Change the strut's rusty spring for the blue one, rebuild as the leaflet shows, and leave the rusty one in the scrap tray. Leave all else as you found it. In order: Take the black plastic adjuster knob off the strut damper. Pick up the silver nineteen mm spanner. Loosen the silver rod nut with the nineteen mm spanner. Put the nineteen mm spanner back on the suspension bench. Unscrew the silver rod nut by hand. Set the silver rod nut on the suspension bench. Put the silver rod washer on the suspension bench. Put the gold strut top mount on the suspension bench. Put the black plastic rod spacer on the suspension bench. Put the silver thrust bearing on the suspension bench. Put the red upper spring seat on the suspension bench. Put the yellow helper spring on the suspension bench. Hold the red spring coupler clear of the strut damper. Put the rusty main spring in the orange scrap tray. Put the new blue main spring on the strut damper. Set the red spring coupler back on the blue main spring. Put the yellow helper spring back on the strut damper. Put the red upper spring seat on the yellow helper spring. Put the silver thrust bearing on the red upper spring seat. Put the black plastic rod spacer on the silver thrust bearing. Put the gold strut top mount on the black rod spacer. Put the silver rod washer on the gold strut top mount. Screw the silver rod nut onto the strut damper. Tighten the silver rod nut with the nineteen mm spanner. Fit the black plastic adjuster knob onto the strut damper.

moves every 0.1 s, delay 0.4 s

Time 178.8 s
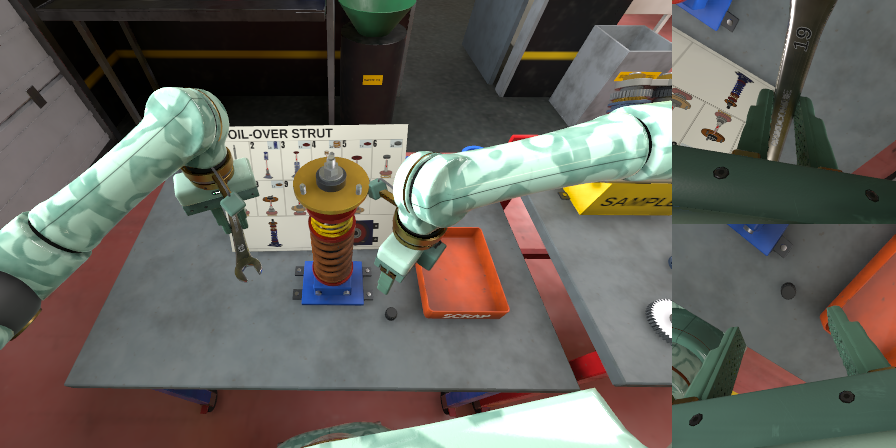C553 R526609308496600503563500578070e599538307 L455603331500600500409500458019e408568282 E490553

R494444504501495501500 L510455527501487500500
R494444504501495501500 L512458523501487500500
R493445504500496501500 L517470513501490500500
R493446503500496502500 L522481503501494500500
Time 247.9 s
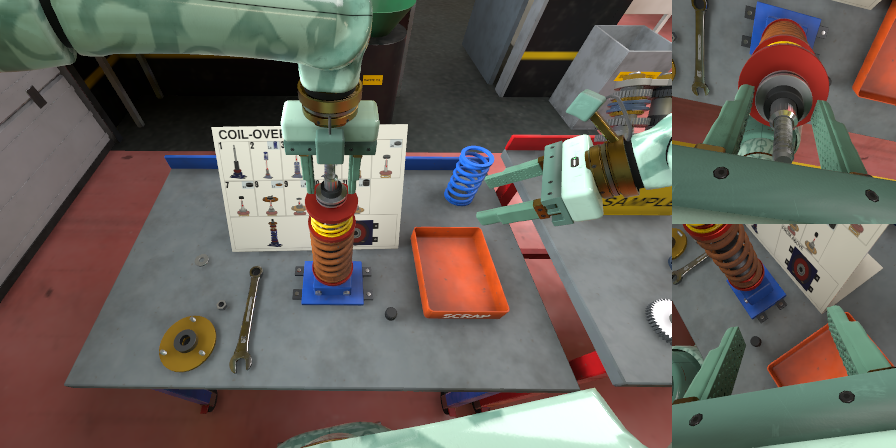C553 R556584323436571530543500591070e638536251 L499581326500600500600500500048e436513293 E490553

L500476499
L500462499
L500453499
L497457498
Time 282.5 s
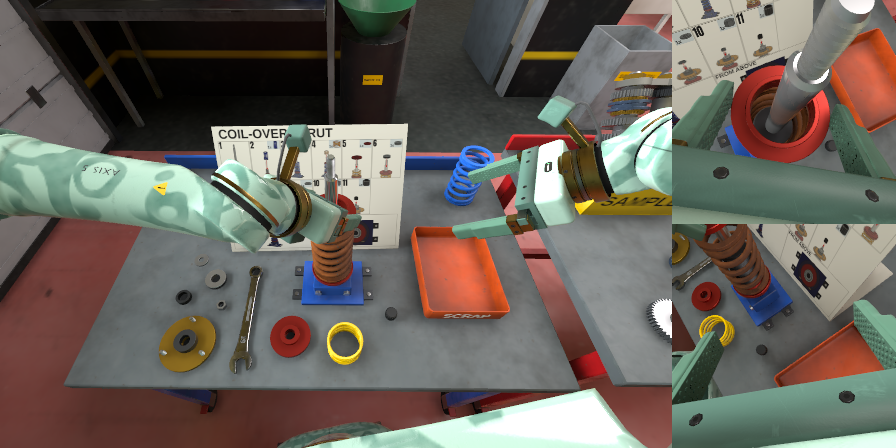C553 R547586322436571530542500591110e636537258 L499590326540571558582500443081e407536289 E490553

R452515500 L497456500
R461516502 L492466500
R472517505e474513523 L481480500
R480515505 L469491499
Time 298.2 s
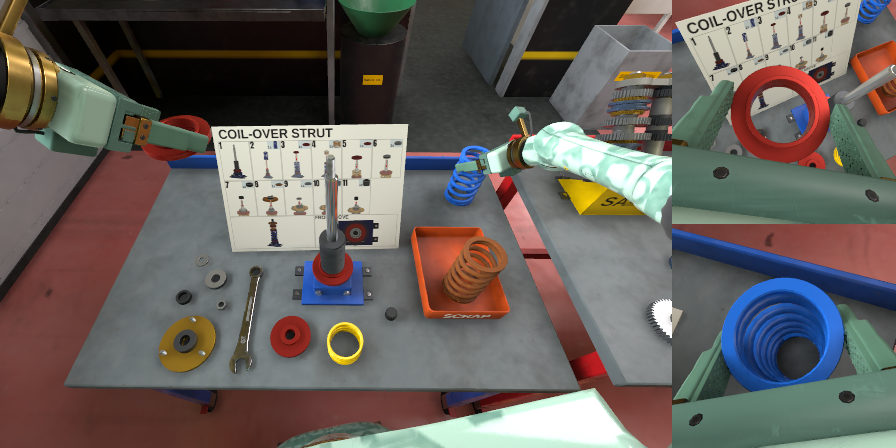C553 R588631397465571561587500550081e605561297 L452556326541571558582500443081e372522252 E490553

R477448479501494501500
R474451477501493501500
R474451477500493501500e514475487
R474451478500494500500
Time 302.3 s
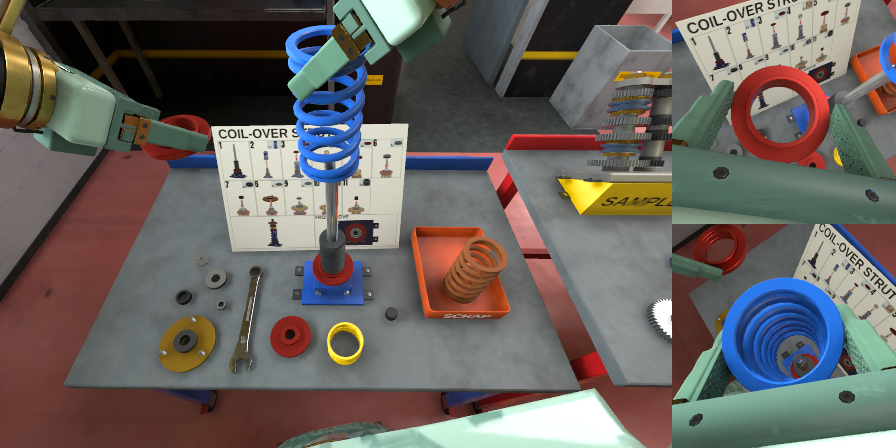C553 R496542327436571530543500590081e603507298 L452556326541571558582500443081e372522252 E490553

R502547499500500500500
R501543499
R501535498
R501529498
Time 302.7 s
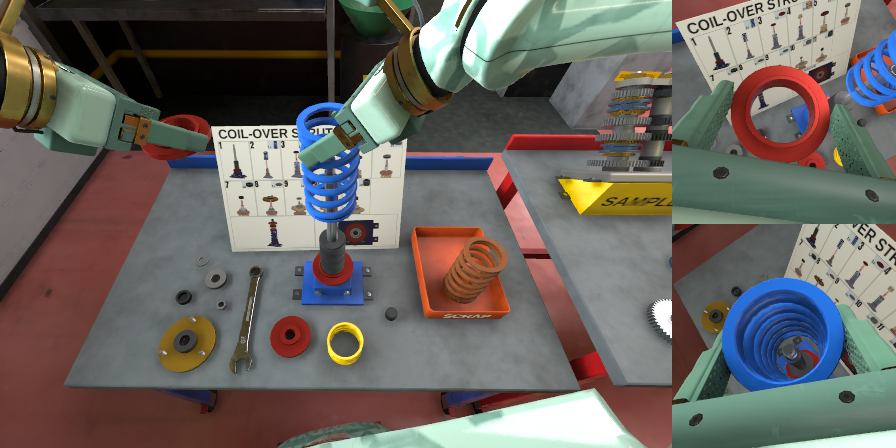C553 R496565327436571530542500591081e603518302 L452556326541571558582500443081e372522252 E490553

R501528498
R500530498
R500534498
R500536498
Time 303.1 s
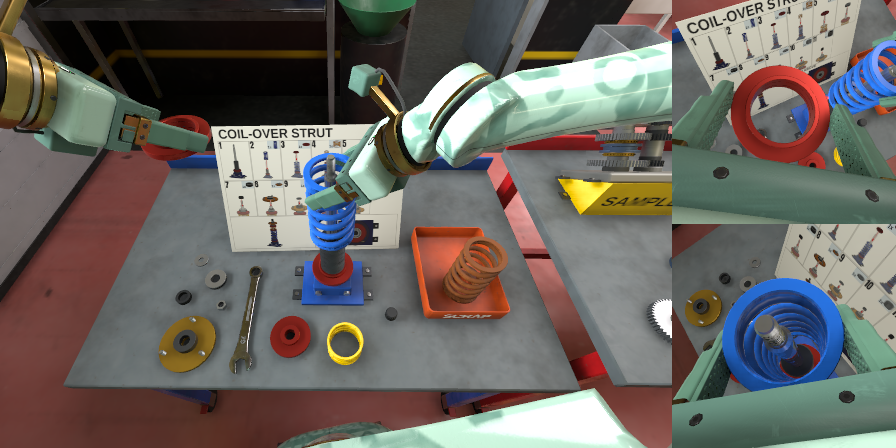C553 R496581327436571530542500591081e602527304 L452556326540571558582500443081e372522252 E490553

R501531498500500500500
R501524498e497516500
R501514498e497509500
R501508498e498505500
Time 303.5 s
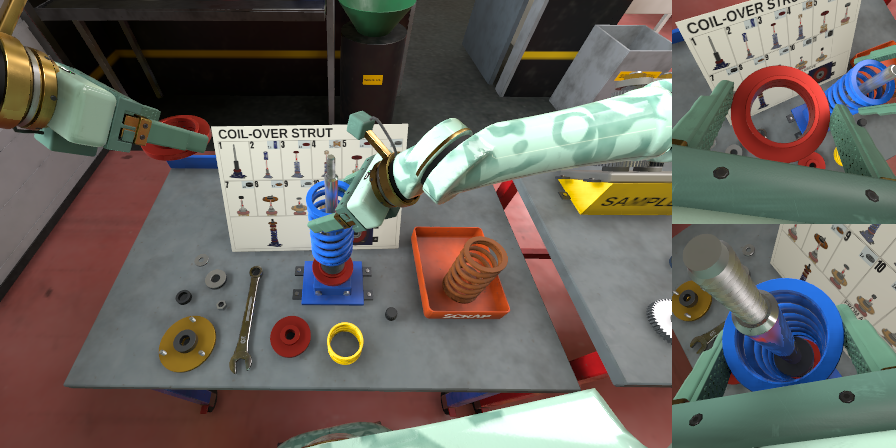C553 R496597327436571530542500591081e601540306 L452556326540571558582500443081e372522252 E490553

R501505498500499500500
R501507498500497500500
R501508497499493499500
R501510497499490498500
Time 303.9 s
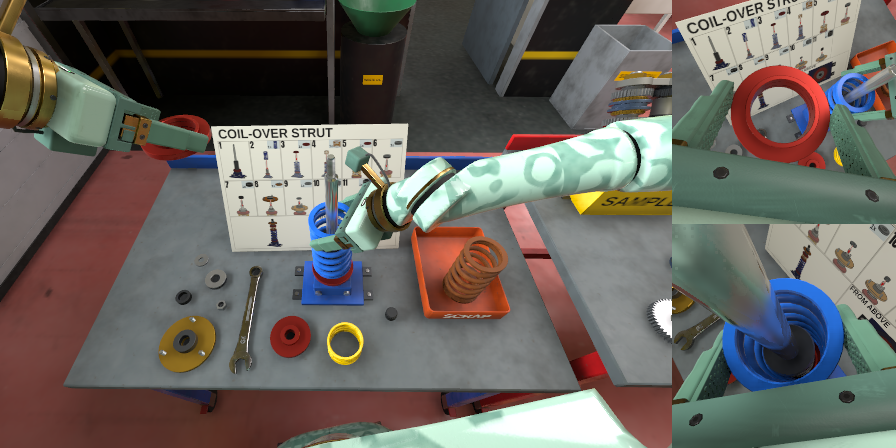C553 R496607327436570530542500591081e600545306 L452556326541571558582500443081e372522252 E490553

R501506497499489498500
R501499499500490499500
R500498500501492499500
R501498500501496500500
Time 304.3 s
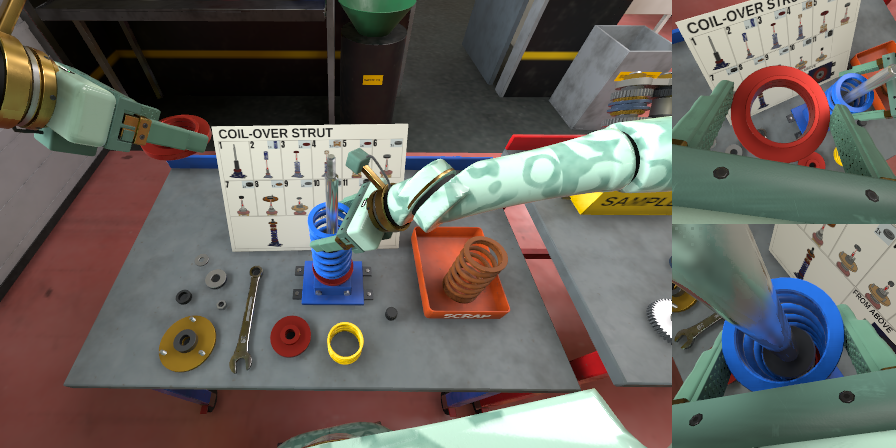C553 R495607327434570527538500593080e600544306 L452555326541570558582500443081e372522252 E490553

R501498500501498500500
hold
hold
R501497499500500500500
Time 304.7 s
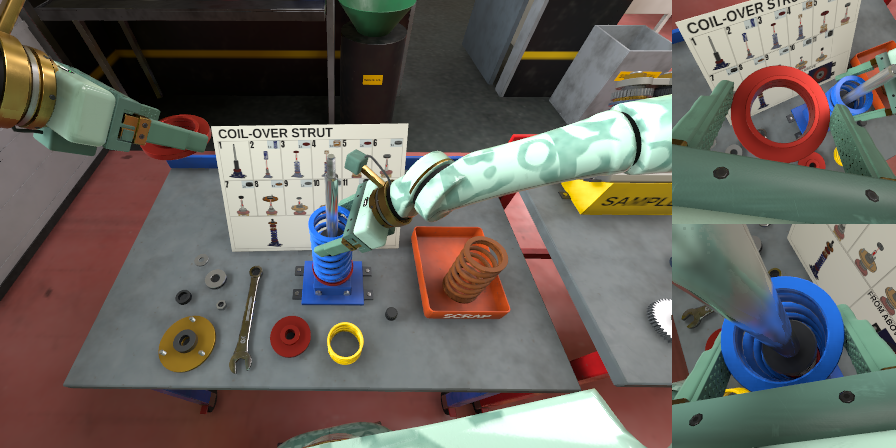C553 R496609326431571516524501597080e598538307 L452555326541571558582500443081e372522252 E490553

hold
hold
hold
R500497499500500500530 L511499499
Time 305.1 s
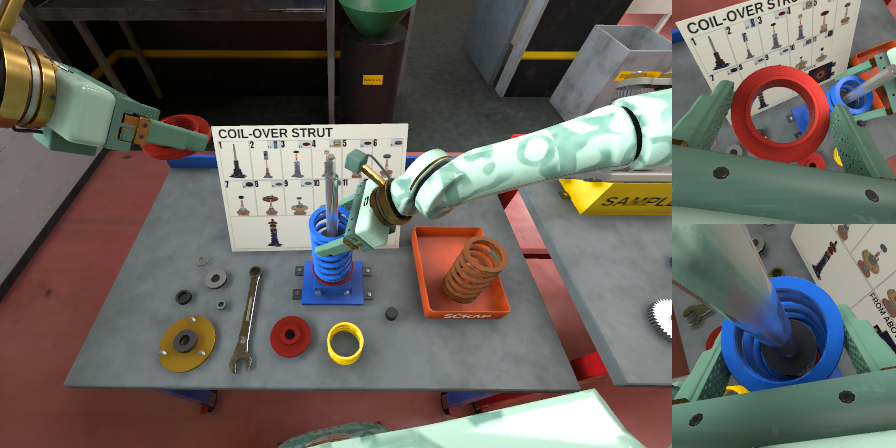C553 R496609325431571515523501597080e598537307 L452555326541571558582500443081e372522252 E490553

R500499499 L523498499
R501501499 L537497499
L547496500
L553496500
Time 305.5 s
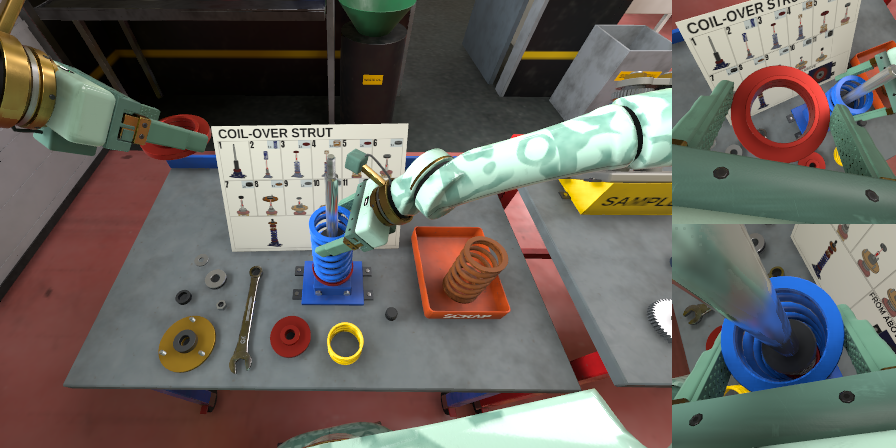C553 R496609325431571515523501597080e598537307 L452555326540571558582500443081e372522252 E490553

R502499499 L554496499
R507493498501500500500 L553496498
R515485497 L551496498
R526476494501500500500 L545498499e538486523
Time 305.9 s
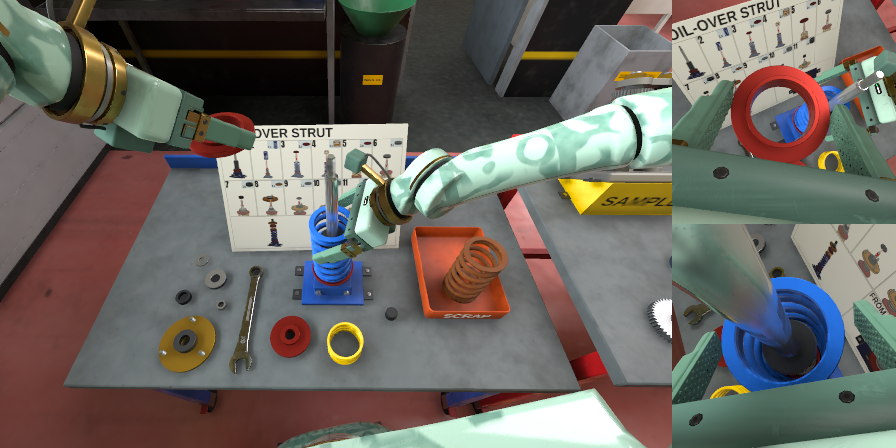C553 R496609325431571515523501597110e598537308 L469554327540571558582500443081e379518263 E490553

R534471493500501499500e533476476 L537503499
R537474493498503496500e533482473 L524514499
R536481495495506492460e526489476 L511525499
R536487497494508488500e519491480 L503536499
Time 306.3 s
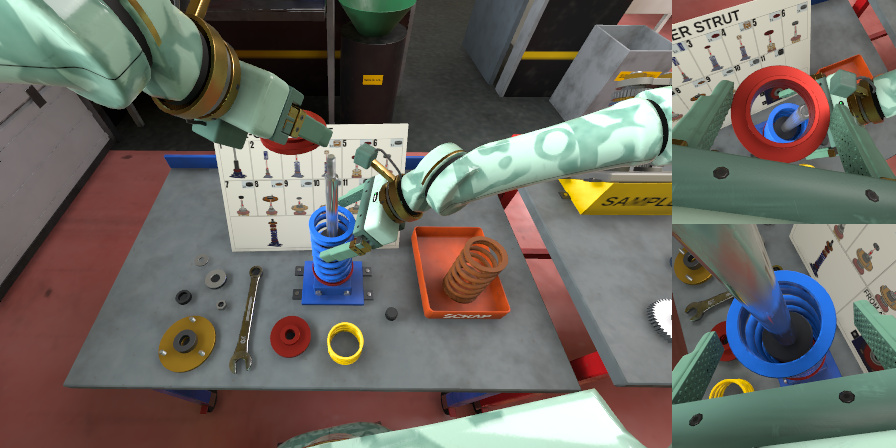C553 R500605325431571516523500597110e601535306 L491553326540571558582500443081e397511277 E490553

R537491498493509486500 L500540500
R538492498493510486500e515493482 L500541500
R540493498493510486500 L500542499
R540493499493510486500 L500542499
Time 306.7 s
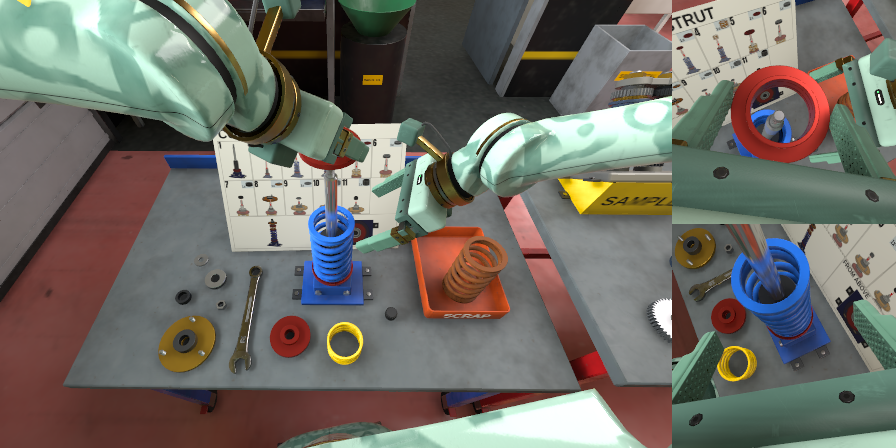C553 R516595323438576517529502596095e614527295 L499561326540571558582500443081e406511284 E490553

R539493499493510486500 L499540499
R540492498493510486500e508498488 L499534499
R540492498492510486500e508499489 L499526499
R540492498492510486500 L500514500
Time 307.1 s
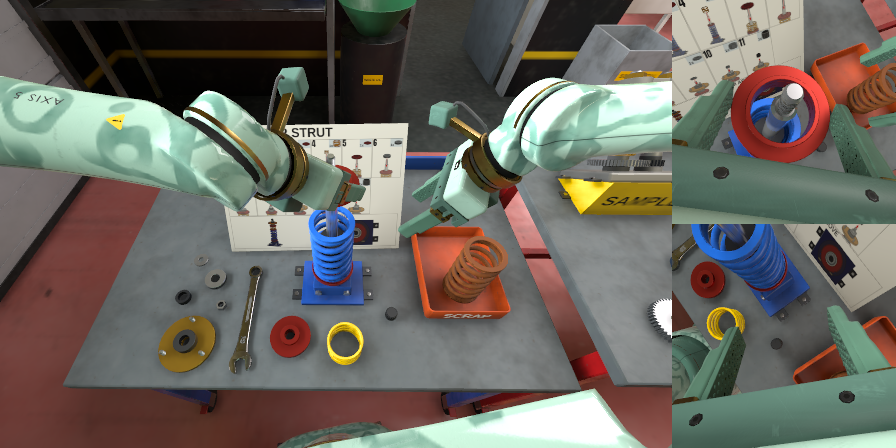C553 R532591322456588517543504590070e621524287 L500579326541571558582500443081e407524288 E490553

R538492498493509486500
R531493498495507488500
R522495498496506491500e502501498
R512498499
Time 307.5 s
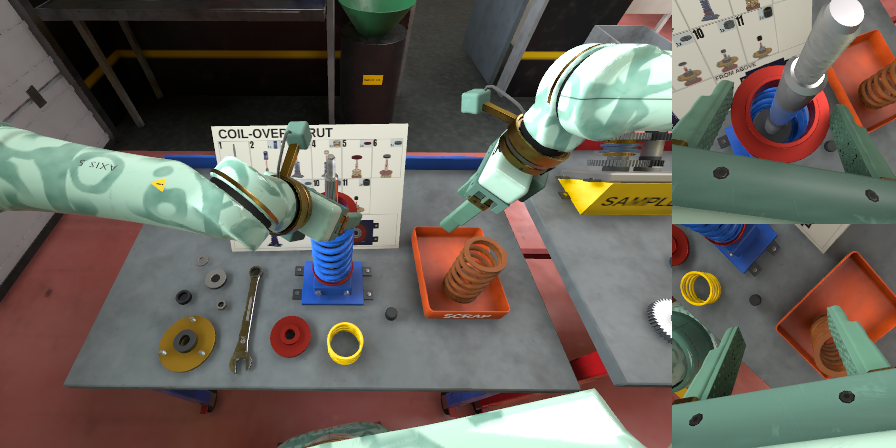C553 R551588321479597511558503582070e625523280 L499593326540571558582500443081e408537289 E490553

hold
hold
hold
L499502499
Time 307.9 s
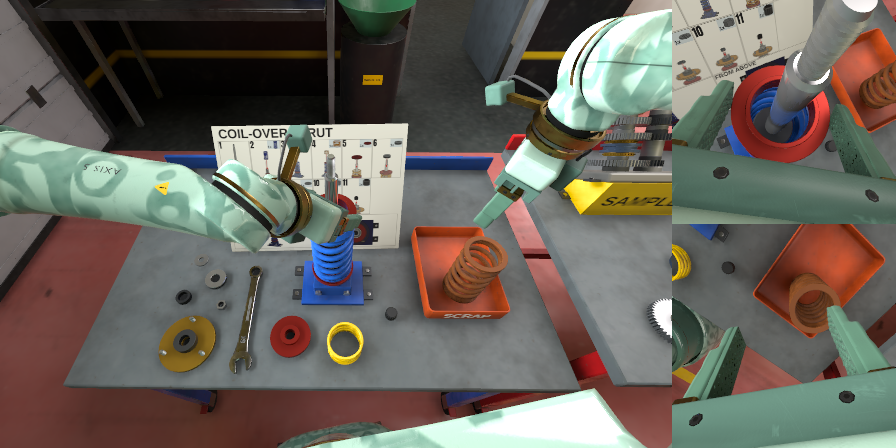C553 R560586321491599507564500577070e626523279 L499593327540571558582500443081e408537289 E490553

L499505498
L500508499
R500499500 L500508499499500500500
L500506499496500503500
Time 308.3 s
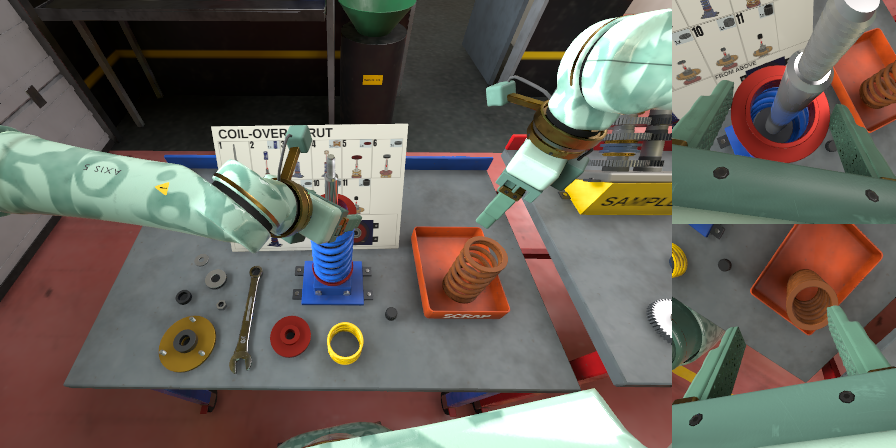C553 R561586321492599507564500577070e626523279 L499593327540571558582500443081e408537289 E490553

L499504499493500505500
L500503499495500504500
L500503500
L500502501500502500500
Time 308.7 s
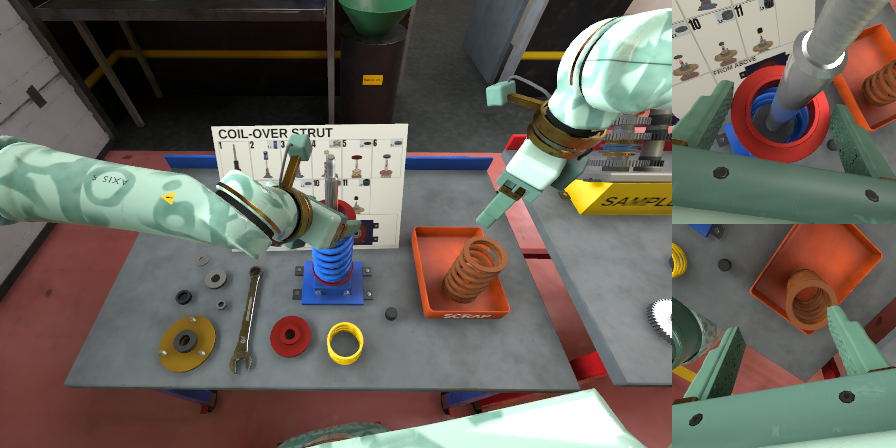C553 R561586321492599507564500577070e626523279 L499597326539573556582500443081e408539289 E490553

L502501501500504500500
L502500501500506500500
L502500502501507499500
L500500501502507498500
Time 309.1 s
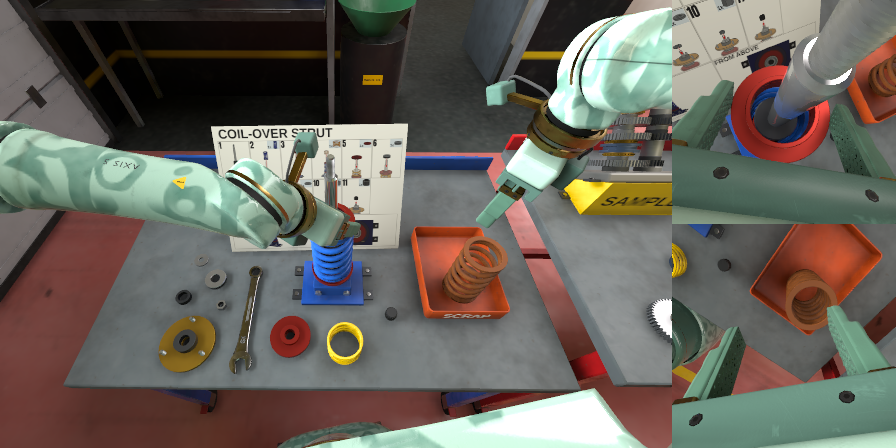C553 R561586321492599507564500577070e626523279 L499598326537577553582500442081e410537290 E490553

L499500500503507497500
L500501499503508497500
L502501498503509498500
L500501499502509498500
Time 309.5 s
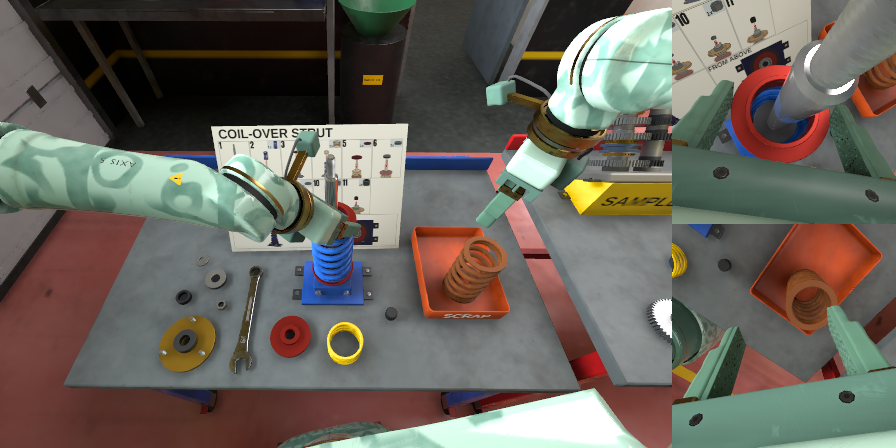C553 R561586321492599507564500577070e626523279 L500599327542576550576500435081e409537290 E490553

L498501499502509498500
L499501499501509499500e495493498
L500502499500509500500
hold
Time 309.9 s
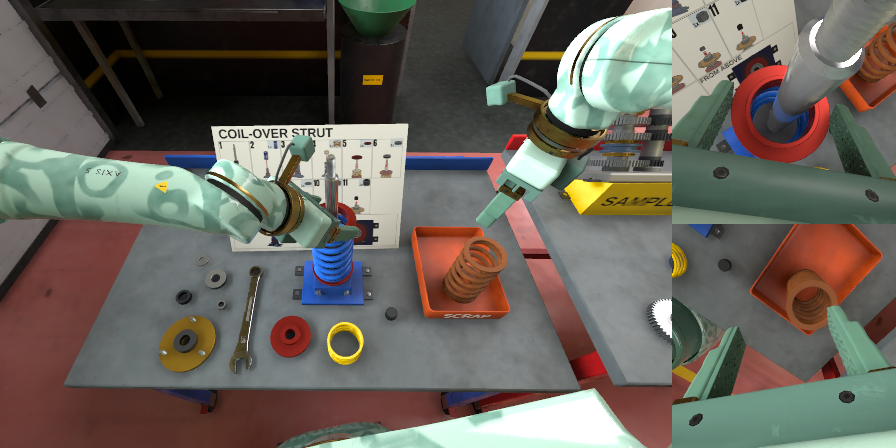C553 R561586321492599507564500577070e626523279 L500599326551572547568500426081e405539288 E490553

hold
hold
L500499500500500500500
hold
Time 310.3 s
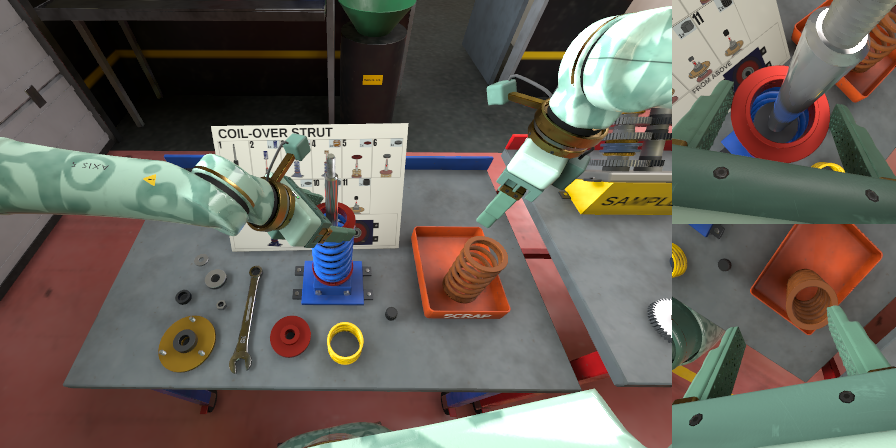C553 R561586321492599507564500577070e626523279 L500599326558570541558500418081e402536286 E490553

hold
hold
L500500499500500500523
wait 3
L497497498
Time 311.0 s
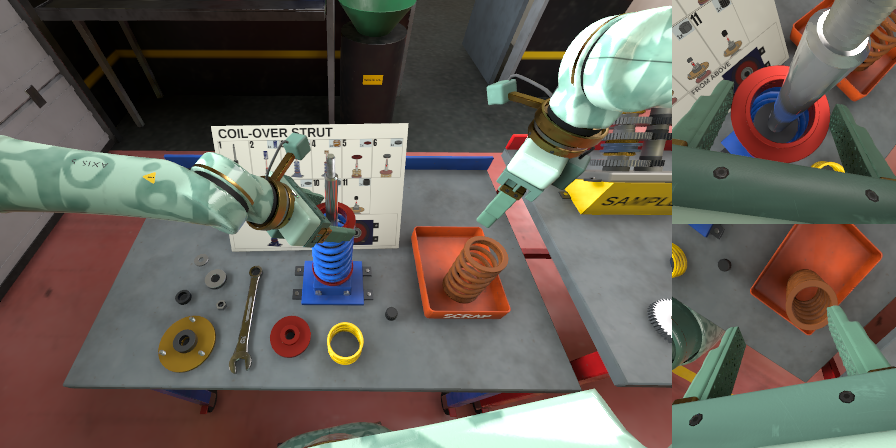C553 R561586321492599507564500577070e626523279 L500599326558571541558500418098e402536286 E490553

L491490493
L484483488
L479477483
L478481479500501501500
L482496476500504501500
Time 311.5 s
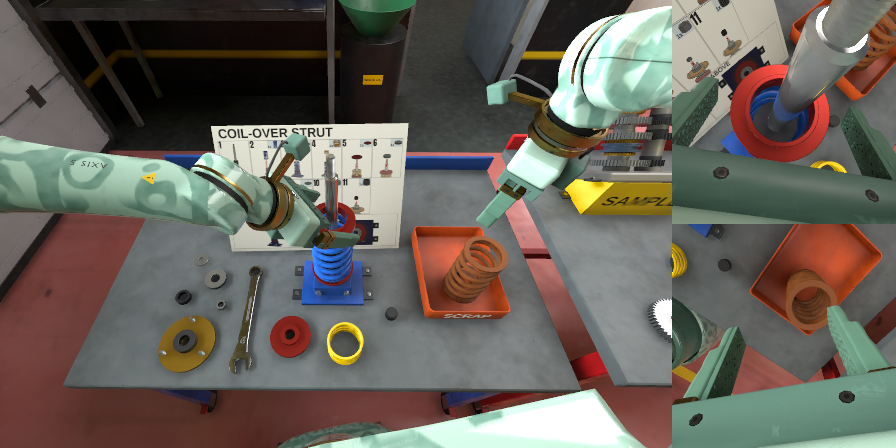C553 R561586321492599507564500577070e626523279 L499598326558571541558500418104e400535285 E490553

L488515474500507500500
L494532471500508500500
L496542469500509500493
L497545469499509500500
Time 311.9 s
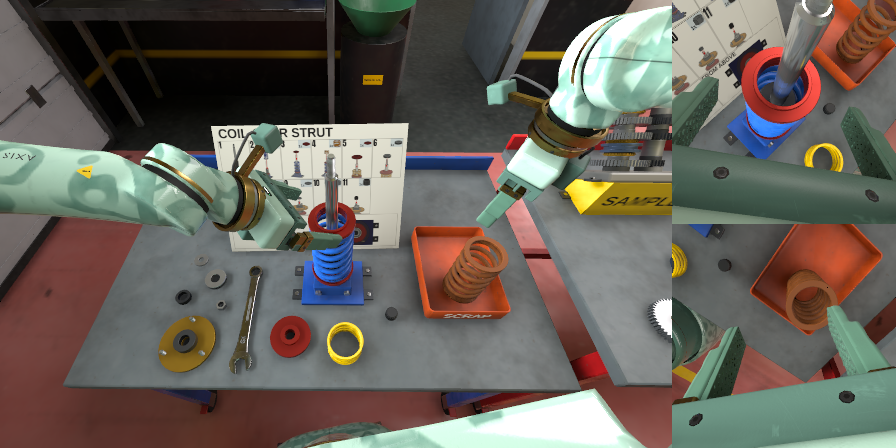C553 R561586321492599507564500577070e626523279 L492591319558571541557500418104e393530280 E490553

L498545468499509500500
L498546468500509500500e496532490
L497546468500509500500
L496546469500509500500
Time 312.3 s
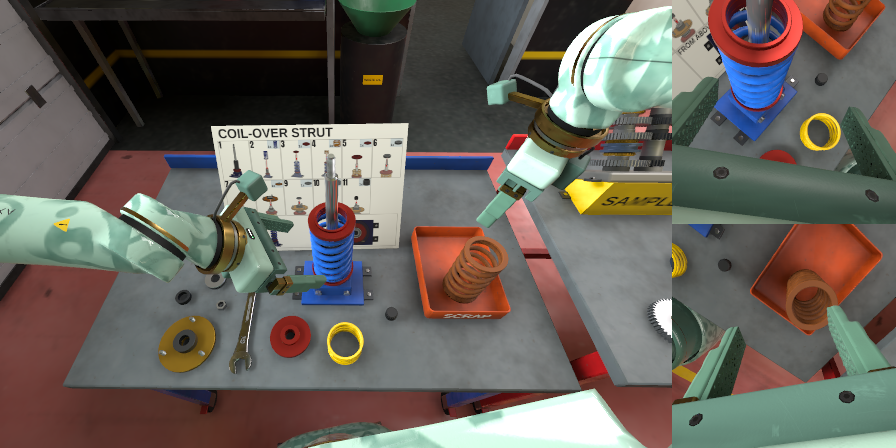C553 R561586321492599507564500577070e626523279 L488602307562571534548500412099e387539275 E490553

L497543471500508500500
L499537478500506500500
L501531486500505500500
L503526494
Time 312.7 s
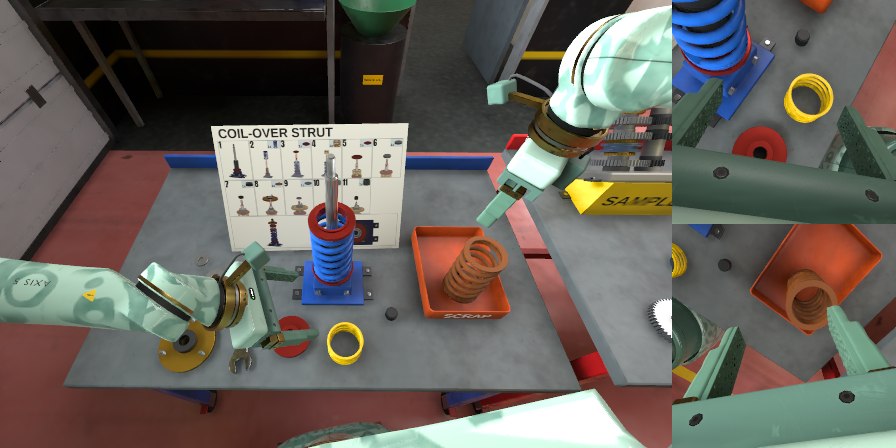C553 R561586321492599507564500577070e626523279 L487621294566571525536500407097e386553271 E490553

L504520498
L503510499
hold
hold
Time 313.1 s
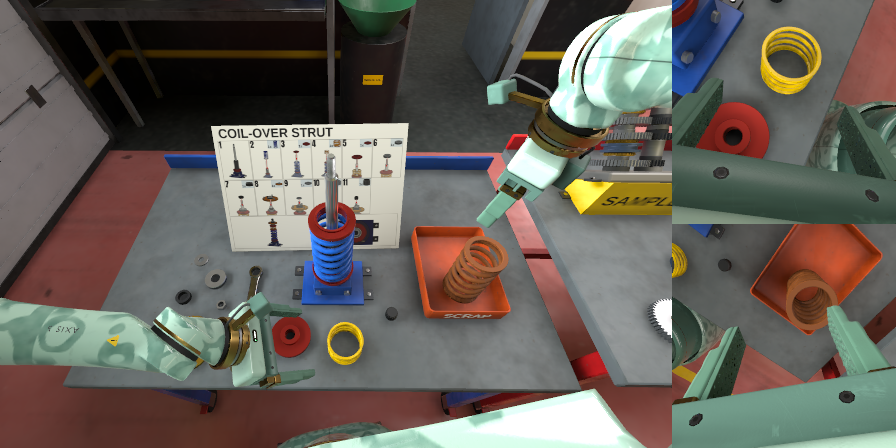C553 R561586321492599507564500577070e626523279 L487638285569570519526500403097e386564267 E490553

L510504503
L522510507
L532515509
L534516509
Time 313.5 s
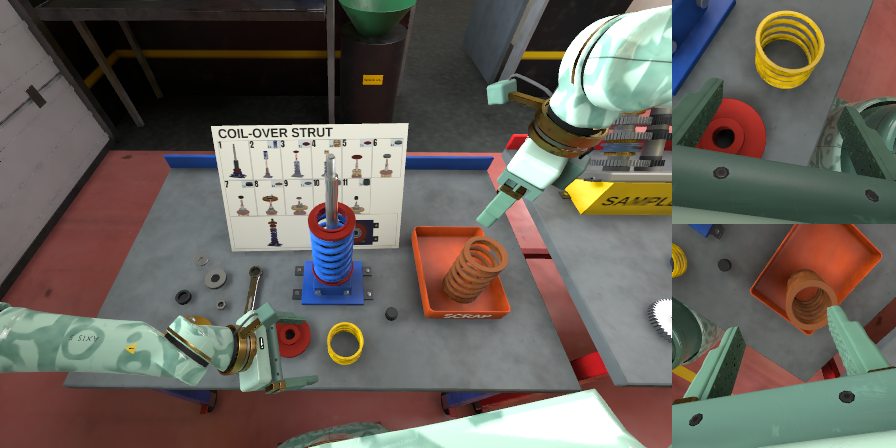C553 R561586321492599507564500577070e626523279 L488643284569570518525500403097e388568266 E490553

L528515507
L520513505
L515512504
L512511503
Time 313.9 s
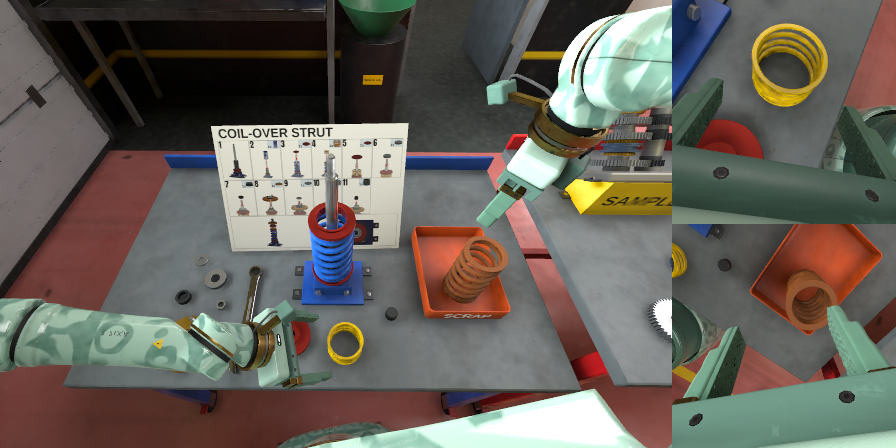C553 R561586321492599507564500577070e626523279 L496647287569571518525500403097e395573270 E490553

L507507502
hold
hold
L499500499500500500460
